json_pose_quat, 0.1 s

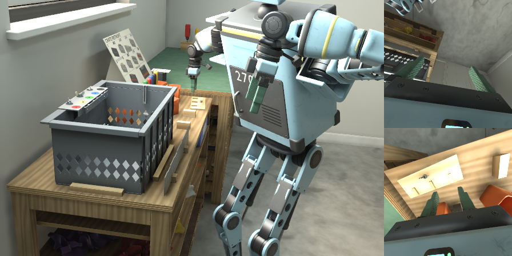R -183 -726 104, -1 1 -100, 74 68 0, 47. L 367 249 383, 16 -13 -98, 62 78 0, 110. Base. Camera 1143 991 703, -57 -74 -36, -80 60 5
{"right": {"position": [-0.183, -0.726, 0.104], "rotation": [0.005, -0.403, -0.915, -0.004], "gripper": 0.047}, "left": {"position": [0.367, 0.249, 0.383], "rotation": [0.098, 0.328, 0.939, -0.034], "gripper": 0.110}, "base": [0.000, 0.000, 0.000]}

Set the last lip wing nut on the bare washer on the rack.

{"right": {"position": [-0.231, -0.746, 0.081], "rotation": [0.011, -0.411, -0.912, -0.001]}, "left": {"rotation": [0.098, 0.328, 0.939, -0.033]}}
